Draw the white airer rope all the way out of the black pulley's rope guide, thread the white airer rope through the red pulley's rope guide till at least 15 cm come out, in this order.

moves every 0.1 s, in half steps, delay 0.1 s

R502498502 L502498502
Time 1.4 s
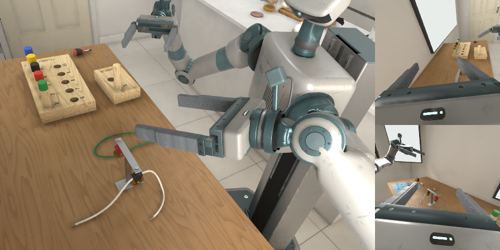C541 R478619470483507402402509518128e521690556 L498591356415529543549514586128e608612274

B496498502
B487493508
B476487516
B464480522
B455475527
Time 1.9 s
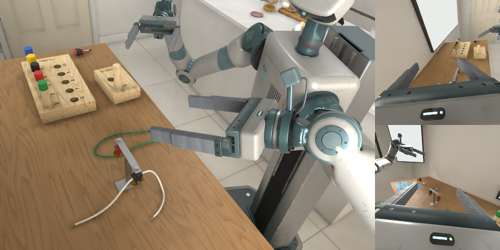C541 R483619470486507401401510514128e523690557 L506592357414529541546513588128e617612278

B449471532
B447470534
B447470533
B451472531
L500500500 B458476527
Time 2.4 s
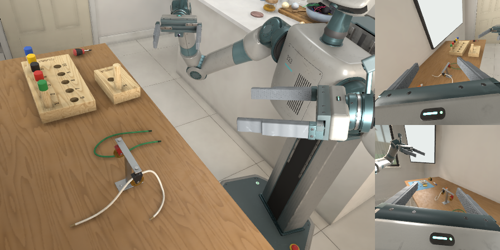C541 R506618477498507400400509503128e533690567 L542591367409529530535513593128e659612300

B467482521
B478488514
B490495507
hold
hold
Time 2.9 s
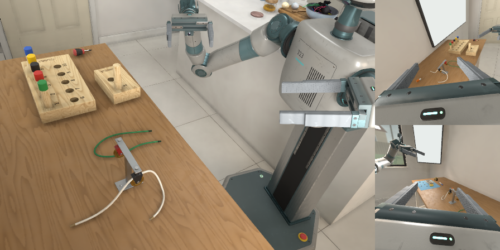C541 R515618481504507400400510497128e539690573 L558591373408529525530514595128e683612315

hold
hold
hold
hold
hold
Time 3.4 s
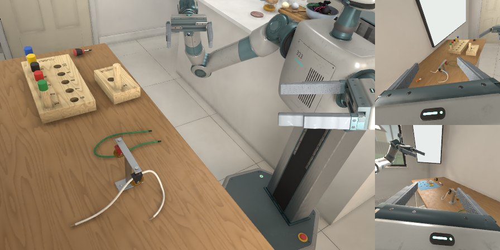C541 R515618480504507400400509497128e539690573 L558591373408529525530514595128e683612315

hold
hold
hold
R495506491504504499460 L495524493510502499460
R484516480508508499460 L486552482521504497460
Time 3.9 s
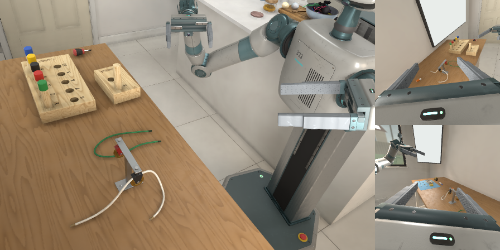C541 R515619480503507400401510497123e539690573 L558592372408529525530513595126e682613315

R474528466514514498460 L475586471531508494460
R469534458517518496468 L469604462539510493460
R468538454519520496500 L465614459543510491464
R466538453519520496500 L464616463543510491500e481646526
R465538455519520496500 L461610475541508491500
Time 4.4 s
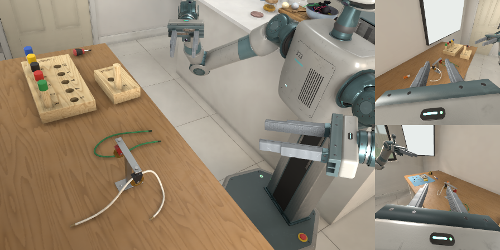C541 R509625472493518402401512509060e536687573 L552611365411525538536488593050e677639315

R465536457519520496500 L455604490538504489500
R469534462517520496500 L449592508522496485500
R470530464517518496500 L447580520504488482500
R474528468515516496500 L450568528490482481500e463448475
R477524473512514498500 L456556533486480480500e432488481
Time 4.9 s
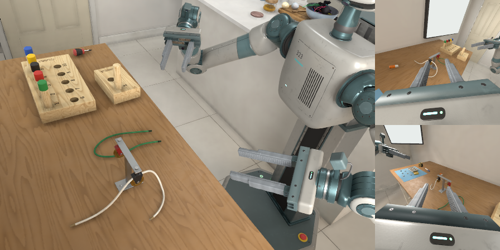C541 R501633462480532407404513525060e529683568 L540633365413528540531468589050e673649316

R479522475510512497500 L455548535484482482500e398540495
R481520475510512499500 L455542537486482482500e374568506
R477524471512512498500 L446548546484480480500
R474528466514514498500 L437558555483476478500
R471534462517518496500 L426566563479474473500
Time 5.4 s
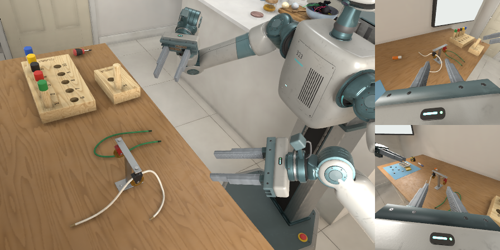C541 R497638456473539412407512534060e526681563 L530644373414543526516474595050e654657317

R467536460519520496500 L421570569477472471500
R467538458519520496500 L421570571475470471500
R467536458519520496500 L423570571475470471500
R469536458519520494500 L425572567477470471500e315506594
R469534458521520497500 L426574559477472471500e343474579
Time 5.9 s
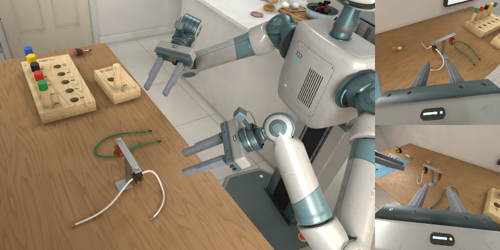C541 R489646447463552423413509548060e520678552 L513659387422562501492489599050e610667329

R469536458521520497500 L430570544483478478500e389452549
R469534458521520497500 L436564524e437450522
R469536458519520496500 L443560507e477478507
R469534456519520496500e482478437 L444558495
R473532460517518496500e477468455 L451554490
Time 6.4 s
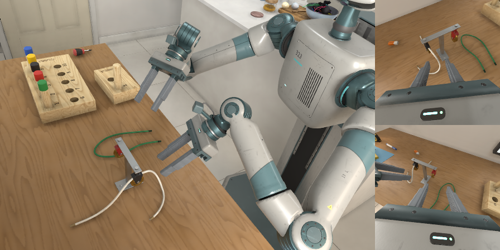C541 R481655437454564439422504562060e514674535 L497675394431571485479500598050e587661340

R476526469514516498500e478464467 L459544491500500500500
R484516480510510499500 L472530495
R493508489 L486514498
hold
hold
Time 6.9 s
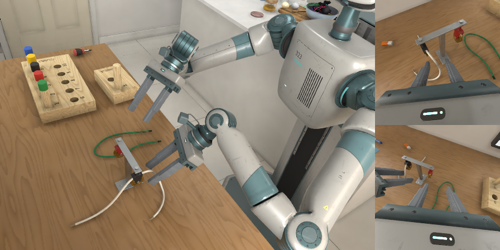C541 R477659432451569447426500568060e511669531 L491681392431571485478500598050e587663341

hold
hold
hold
R502496502 L504496502
R504496502
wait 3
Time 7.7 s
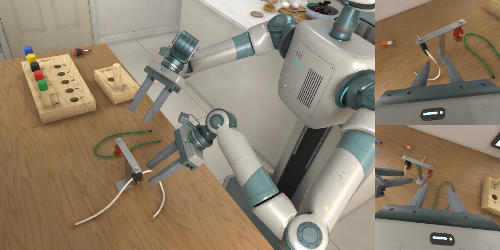C541 R478659432451569447426500568060e511669531 L491681392431571485479500598050e587663341

L502498500500500500460
L502498500500500500460
L502496500500500500464
hold
L506498503500504500500
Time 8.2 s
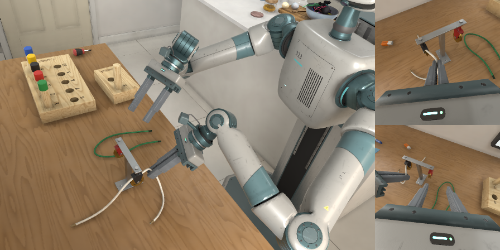C541 R478659432451569447426500568060e511669531 L491681392431571485479500598005e587663341

L526498505500512500500
L551498508500522500500
L578500508500534500500
L594502506502542500500
L606506491500544498500
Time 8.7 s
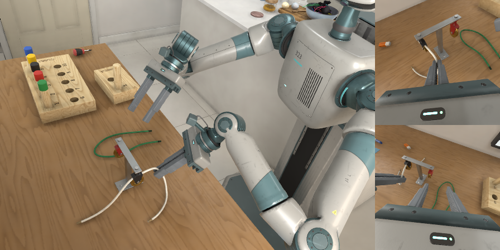C541 R478659432451569447426500568060e511669531 L498681393430571492489500599005e594663336

R505498495500502500500 L612512476500542498500
R517502476500506498500e490480485 L614516460500538496500
R535506450500512498500e480458467 L615520450500536496500
R554510422500516498500e472436446 L614520444500536496500
R567512404500520498500e472424422 L610520441500534496500
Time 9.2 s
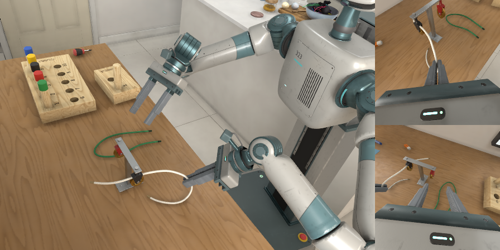C541 R481660427449570449429500571060e509664526 L523684387432572514521500598005e631655317

R572514394500522498500e476416400 L595516449500530496500
R572516392502522498500e484412385 L576512459500524498500
R568522394502524498500e493410378 L545506477
R557526396500522498500e501408383
R534534407500516498500e504416408
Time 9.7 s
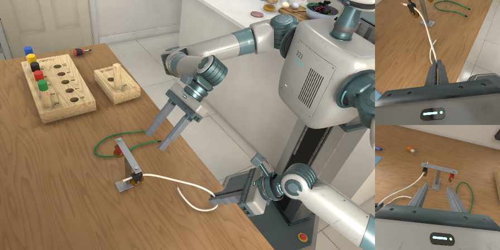C541 R494663406443571458441500580060e505649508 L539688377437573526538500593005e652644312

R510542423e506436434 L502498502
R488548438e510472455
R476550451498500500500e509500473
R473546460e511518479
R477536471
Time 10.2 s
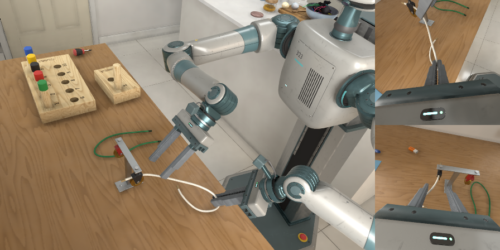C541 R495674388440571463447500585060e507638492 L540688377437573527539500592005e653644312

R488520482
hold
R500500500
hold
hold
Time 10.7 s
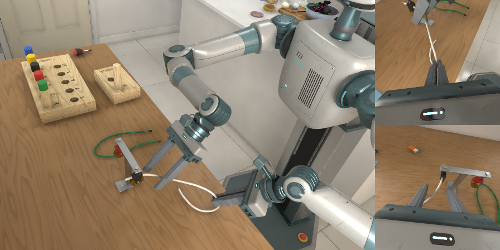C541 R493678385440571462447500585060e508640491 L540688377437573527539500592005e653644312

hold
hold
hold
R500496504 L500498504
hold
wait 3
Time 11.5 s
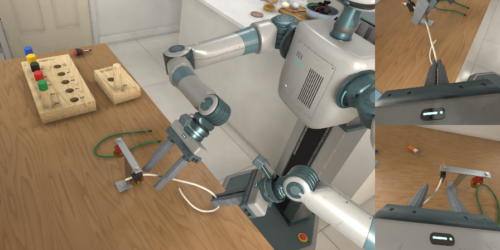C541 R493678385440571462447500585060e508640491 L540688377437573527539500592005e652644312

hold
R502498502500500500460
R502498502500500500460
R502498502500500500460
hold
hold
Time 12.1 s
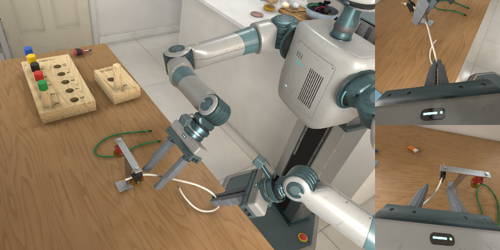C541 R493678385440571462447500585060e508640491 L540688377437573527539500592005e652644312

hold
R502498502500500500460
R502498502500500500480
hold
hold
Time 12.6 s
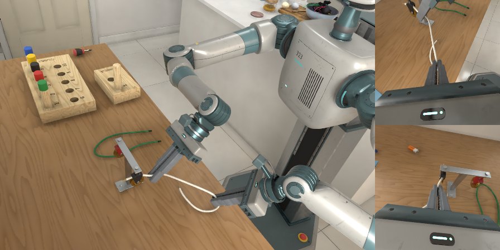C541 R493678385440571462447500585005e508640491 L540688377437573527539500592005e652644312

hold
hold
R514498514 L502498502500500500535
R529500526 L504492502
R546502538 L514470498504498497500
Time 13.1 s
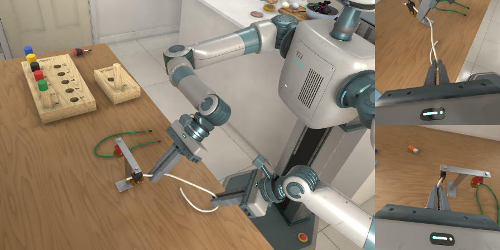C541 R493678385440571463447500585005e508640491 L540688377437573527539500592022e652644312

R557502543 L523440495509494495500
R562504548e496504514 L519410494515490492500
R560504554500498500500e489480521 L504392499519488490500
R538506563500494500500e483478542 L467390510522488489500
R515506570500488500500e477484570 L431398522522488489500e397498499
